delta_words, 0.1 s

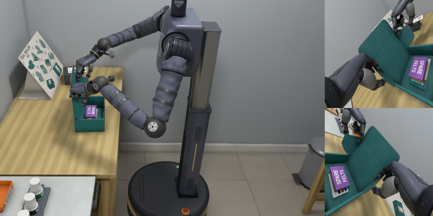R -375 885 1619, -23 95 -20, -66 -30 -69, 19, tips 16 24 124, 15 71 126, 6 43 74, -10 40 66, -21 39 59. L -347 884 1390, -27 95 15, 79 31 -53, 19, tips 16 -23 124, 15 -71 125, 6 -44 74, -10 -40 66, -21 -39 60. Base. Camera 1880, 4 54 84, 100 -7 0

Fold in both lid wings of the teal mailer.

R near 6 tipnear 1 cw 10 tipright 1 close 2t501502500i500499500m500500501r500500500l500500500 L down 1 away 7 tipaway 1 ccw 9 tipright 1 close 3t502497500i500500500m500500500r500500500l500500500 B500500500
